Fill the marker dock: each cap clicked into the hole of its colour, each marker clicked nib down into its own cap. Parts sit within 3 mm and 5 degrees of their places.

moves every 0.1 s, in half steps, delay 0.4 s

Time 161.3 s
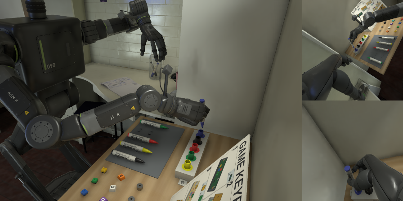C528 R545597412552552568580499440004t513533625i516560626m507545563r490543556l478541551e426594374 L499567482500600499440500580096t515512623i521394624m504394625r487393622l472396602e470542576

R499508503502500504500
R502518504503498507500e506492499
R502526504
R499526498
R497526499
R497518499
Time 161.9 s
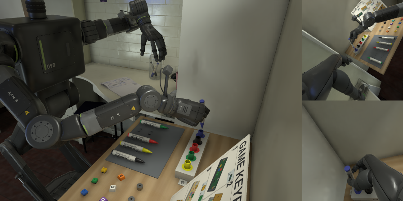C528 R545597412552552568580499440005t513533625i516560626m507545563r490543556l478541551e426594374 L499567482500600499440501580096t515512623i521394624m504394625r487393622l472396602e470542576

R497508499
R497504499
R497500497
R496500495
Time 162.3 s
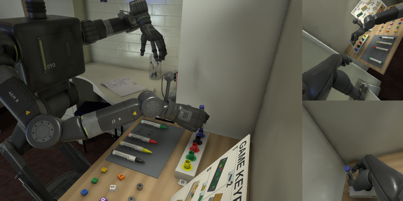C528 R545603412550552569580502440005t513533625i516560626m507545563r489543556l478541551e426594375 L499567482500600499440500580096t515512623i521394624m504394625r487393622l472396602e470542576

R497500497
R497502499499500503500
R503502507489500509500
R508502514481500515500
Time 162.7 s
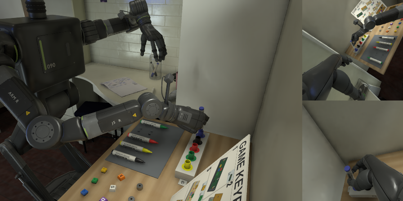C528 R545605412550552569580502440005t513533625i516560626m507545563r489543556l478541551e426595375 L499567482500600499440501580096t515512623i521394624m504394625r487393622l472396602e470542576

R508496514483500512500t502511497i501490497m500500501
Rt502510497i501491497
hold
R497496497
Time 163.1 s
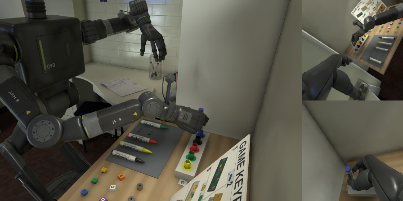C528 R545606412549555568580503440005t513533625i516560626m507545563r489543556l478541551e427594375 L499567482500600499440501580096t515512623i521394624m504394625r487393622l472396602e470542576

hold
hold
R502504505494500505500t501507498i501493498
R504508509488502508500t500502499i500498499
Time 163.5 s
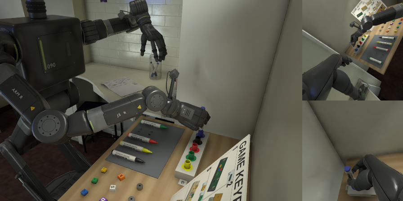C528 R546606414545563563580503440004t513533625i516560626m507545564r489543556l478541551e430592377 L499567482500600499440500580096t515512623i521394624m504394625r487393622l472396602e470542576

R503506507490500507500t500499500i500501500
R500494500495500504500t500499500i500501500
R499470498494500505500t501498500i500502500
R498442501488500508500t501498500i500502500
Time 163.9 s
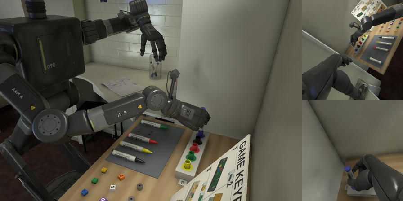C528 R547607414544565562580503440005t513532625i516560626m507545564r489543556l478541551e430591377 L499567482500600499440500580096t515512623i521394624m504394625r487393622l472396602e470542576

R499424503484500509500t501495500i500505500m500500502r500499501l500499501
R497422503483500512500t501491500i500510500m500498504r500500503l500499504e534438498
R488440512481500515500m500498505r500499504l500499503
R478460519475500518500m500498505r500499503l501499505
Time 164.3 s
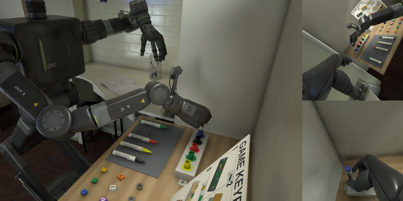C528 R547604415542570558580502439008t513530625i516562626m507545564r489543556l478541551e433589378 L499567482500600499440500580096t515512623i521394624m504394625r487393622l472396602e470542576

R473486523479500516500m499501506r501497504l501499504
R478496519483500512500r500498504l501499504e513474505
R486504508491500509500m500501503r500499505
Rm500500502r500500502
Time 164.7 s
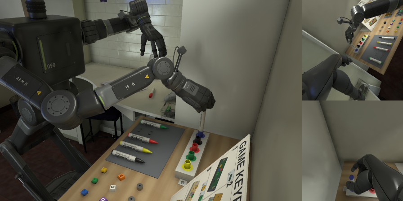C528 R546592416535580548579502439020t514522625i516571626m507543568r490542560l478540554e439578378 L499567482500600499440500580096t515512623i521394624m504394625r487393622l472396602e470542576

Rr500500502l500500501
hold
hold
R497502499
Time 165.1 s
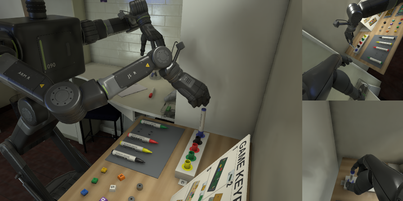C528 R542592419528587539579502439022t514521624i516573626m506543573r490540565l479539559e441573379 L499567482500600499440500580096t515512623i521394624m504394625r487393622l472396602e470542576

R497508499
R497516499
R497518497
R498516496
R498520496i499501500
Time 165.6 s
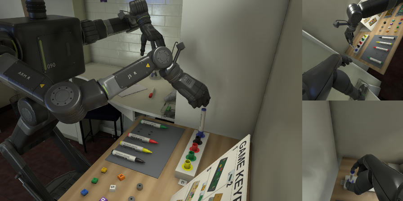C528 R542592419528587540579502439022t514521624i516573626m506543574r490540566l478539560e441573379 L499567482500600499440500580096t515512623i521394624m504394625r487393622l472396602e470542576

R498526496
R498528496i498502501
R498528495i497504501
Ri497504501
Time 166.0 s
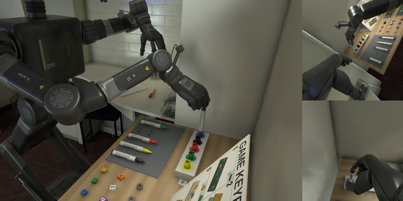C528 R542594419529587539579501439021t514521624i516571625m506543574r490540566l478539560e441574379 L498567482500600499440501580096t515512623i521394624m504394625r487393622l472396602e470542576

hold
Ri497504501
Ri497505501
R497522499i496505501
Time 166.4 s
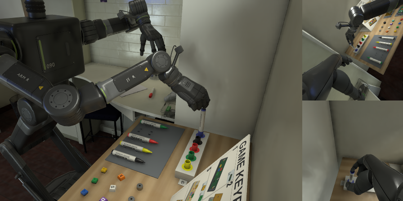C528 R543594419531587539579499439021t514521624i517570625m506543574r490540566l478539560e440575379 L498567483500600499440501580096t515512623i521394624m504394625r487393622l472396602e470542576

R498514501
R497506503
R498498501
R498492501502500504500
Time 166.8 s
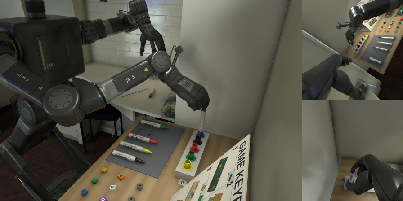C528 R543594419531587539579499439021t514521625i516571625m506543574r490540566l478539560e440575379 L498567483500600499440501580096t515512623i521394624m504394625r487393622l472396602e470542576

R497488499501496502500
R492486497496488500500i499500500
R487486495491480500500i501498499
R478490490488468499500i501497499
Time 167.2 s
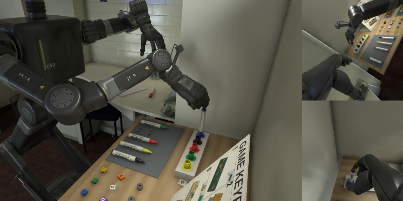C528 R542593419529587539579501439023t514521625i514574626m506543574r490540566l478539560e441574379 L499567483500600499440501580096t515512623i521394624m504394625r487393622l472396602e470542576

R467494486483458497500e480496456
R452504480478448495500e467502442
R436514476473442493500e455508435
R423524471472440491500e445514431
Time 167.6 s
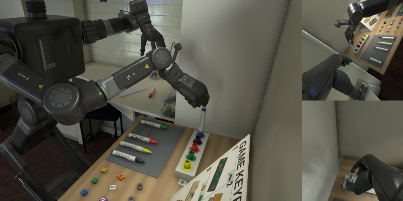C528 R541591419525589538585499447023t514521624i514574626m506543574r490540566l478539560e441573378 L499567482500600499440501580096t515512623i521394624m504394625r487393622l472396602e470542576

R411532468471440489500
R404538467470446487500
R401542466471450485500
R398546465468452482500
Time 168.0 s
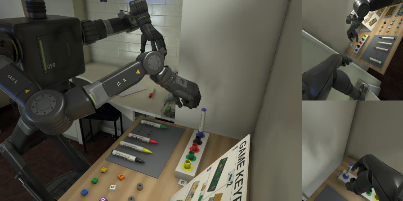C528 R531593415516594531598489482022t514521624i515573625m506543574r490540566l478539560e435574367 L499567482500600499440501580096t515512623i521394624m504394625r487393622l472396602e470542576

R400548464468454482500
R401548466466456478500
R404550467463458477500
R405552469460456474500
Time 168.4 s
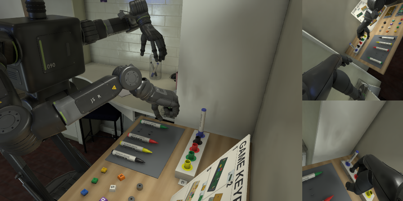C528 R512601408517597516596480521022t514521624i515573625m506543574r490540566l478539560e420578353 L499567482500600499440501580096t515512623i521394624m504394625r487393622l472396602e470542576

R412550470458456475500
R420548475455458474500
R433544478453460473500
R447538484456462476500
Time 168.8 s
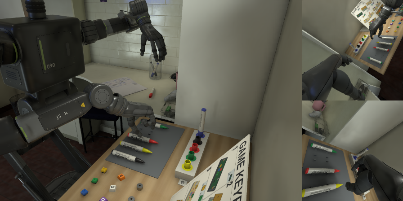C528 R493611400530595498581475554022t514521624i515573625m506543574r490540566l478539560e400580342 L499567482500600499440501580096t515512623i521394624m504394625r487393622l472396602e470542576

R464530488462468480500
R476522491471476485500
R487514495480484489500
R495506498489492494500
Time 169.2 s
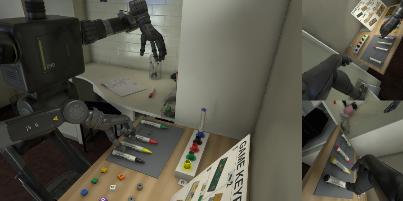C528 R479620395550584481557484581022t514521624i515573625m506543574r490540566l478539560e383579336 L498567482500600499440501580096t515512623i521394624m504394625r487393622l472396602e470542576

R497502499
hold
hold
hold
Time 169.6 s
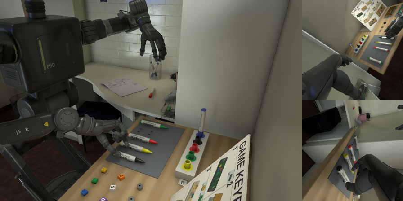C528 R475624393562575475543495590022t514521624i515573625m506543574r490540566l478539560e377577335 L498567482500600499440501580096t515512623i521394624m504394625r487393622l472396602e470542576

hold
hold
R504500498
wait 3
R500510500t500503500i500498500
